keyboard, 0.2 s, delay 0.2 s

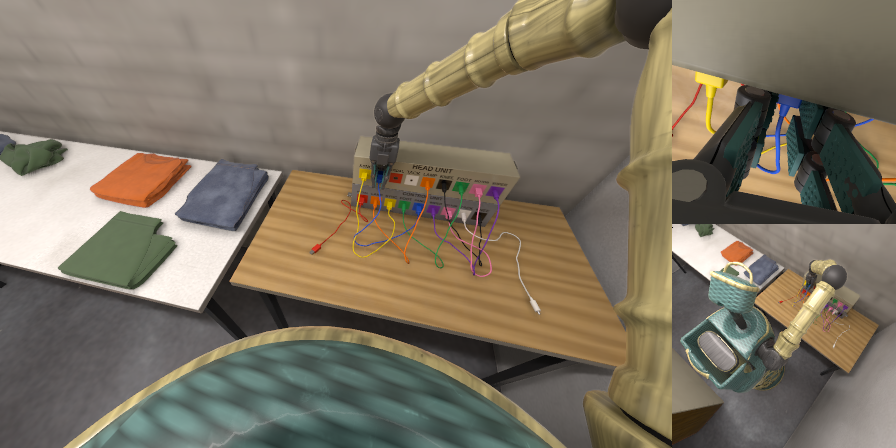R 147 521 647, 1 100 -1, 97 -1 -23, 17. Base. Camera 702, 0 76 65, 100 0 0

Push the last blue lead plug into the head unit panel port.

> s1 z14
